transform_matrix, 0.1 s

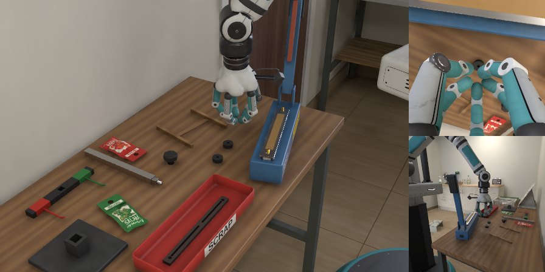R 438 360 96, 5 -7 -100, 23 97 -6, 18, tips 0 -22 143, 14 -4 142, 9 12 142, -9 12 142, -14 -4 142. Base. Camera -346 1079 731, 66 -52 -54, -63 -78 -3
matrix: -0.973 0.225 0.046 0.438 0.222 0.973 -0.070 0.360 -0.060 -0.058 -0.997 0.096; gripper: 0.018; thumb: 0.000 -0.022 0.143; index: 0.014 -0.004 0.142; middle: 0.009 0.012 0.142; ring: -0.009 0.012 0.142; little: -0.014 -0.004 0.142
base: 0.000 0.000 0.000

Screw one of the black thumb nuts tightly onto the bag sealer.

matrix: -0.985 0.166 0.050 0.445 0.162 0.984 -0.071 0.364 -0.061 -0.062 -0.996 0.092; gripper: 0.008; thumb: 0.000 -0.020 0.143; index: 0.015 -0.005 0.142; middle: 0.010 0.013 0.142; ring: -0.009 0.013 0.142; little: -0.015 -0.005 0.142
